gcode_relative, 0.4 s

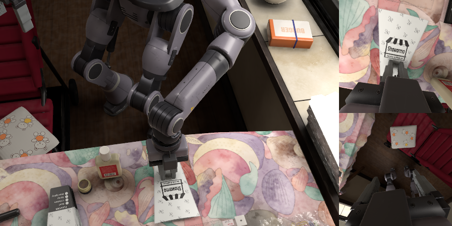R 459 16 263, 0 0 -100, 0 -100 0, 94. L 482 520 16, 10 10 -99, 72 -69 0, 17. Camera 811 748 833, -48 -33 -81, -58 81 1

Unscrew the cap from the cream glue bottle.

T1 G91 G1 X0.0 Y-0.1 Z0.0
T2 G91 G1 X-1.9 Y-18.1 Z69.7 A-1.0 B1.0 C-22.1 S39.2
